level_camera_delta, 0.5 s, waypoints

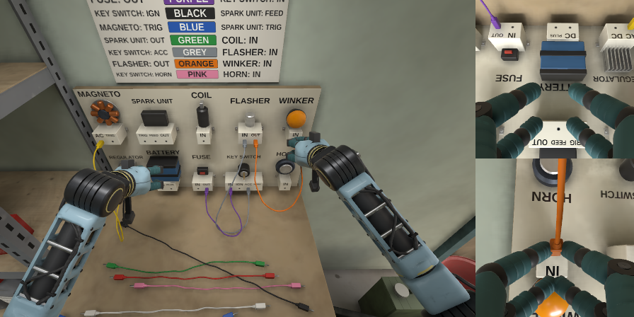R 173 396 509, -8 45 89, -99 3 -10, 6, tips 18 -9 131, 19 12 131, -19 5 129, -19 -5 130. L -240 432 428, 0 61 79, -100 0 0, 24, tips 19 20 131, 19 -20 131, -19 -19 131, -19 19 131. Base. Head 0 41. Camera 1500, 0 66 75, 100 0 0

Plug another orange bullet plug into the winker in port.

R499499518503500500494t500518491i500471483m500478486r500523485 L500500500500500500499t500500500i500500500m500499500r500500500 B500500500 E500500
